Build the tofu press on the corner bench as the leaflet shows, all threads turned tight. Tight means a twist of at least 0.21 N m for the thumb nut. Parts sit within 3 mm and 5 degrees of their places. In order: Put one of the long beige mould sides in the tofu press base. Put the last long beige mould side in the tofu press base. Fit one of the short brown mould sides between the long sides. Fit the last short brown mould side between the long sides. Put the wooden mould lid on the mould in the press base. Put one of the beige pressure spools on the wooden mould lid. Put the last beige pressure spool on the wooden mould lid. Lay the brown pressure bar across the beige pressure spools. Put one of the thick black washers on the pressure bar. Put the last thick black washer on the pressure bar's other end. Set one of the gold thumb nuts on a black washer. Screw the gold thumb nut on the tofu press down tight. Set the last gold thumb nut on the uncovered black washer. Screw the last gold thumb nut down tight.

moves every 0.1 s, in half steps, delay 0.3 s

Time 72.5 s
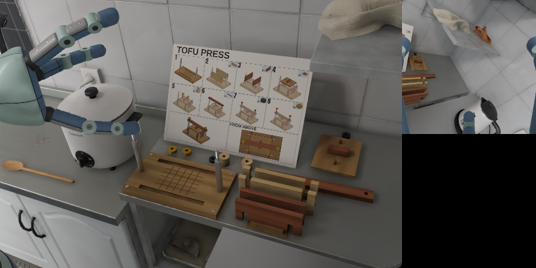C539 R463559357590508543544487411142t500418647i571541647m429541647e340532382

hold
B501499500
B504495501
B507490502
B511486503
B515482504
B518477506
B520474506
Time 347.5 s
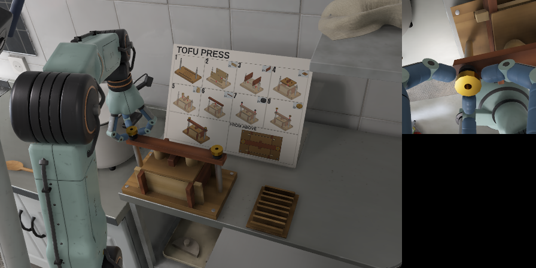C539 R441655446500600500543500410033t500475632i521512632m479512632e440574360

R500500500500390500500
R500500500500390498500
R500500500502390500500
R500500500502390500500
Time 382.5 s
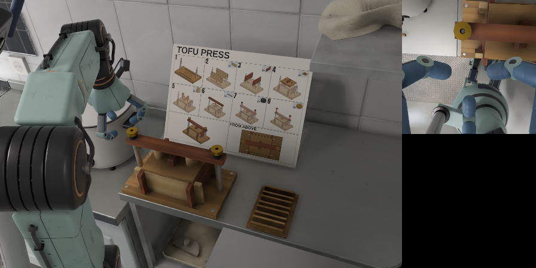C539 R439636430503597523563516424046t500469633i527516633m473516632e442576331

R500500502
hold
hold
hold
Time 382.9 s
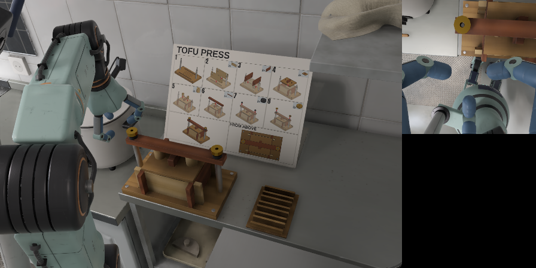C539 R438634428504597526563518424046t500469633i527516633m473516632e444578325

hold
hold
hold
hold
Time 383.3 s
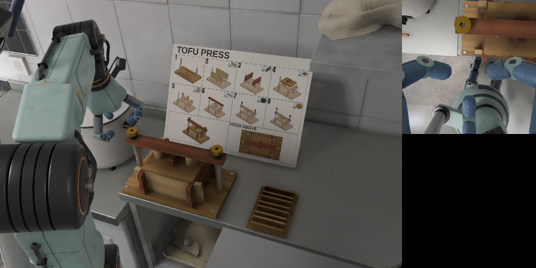C539 R438634428504597526563518424046t500469633i527516633m473516632e444578325

hold
hold
hold
hold
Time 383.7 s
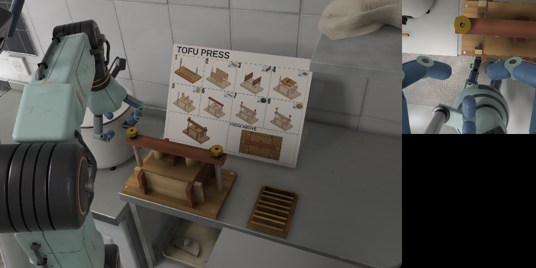C539 R438634428504597526563518424046t500469633i527516633m473516632e444578325

done
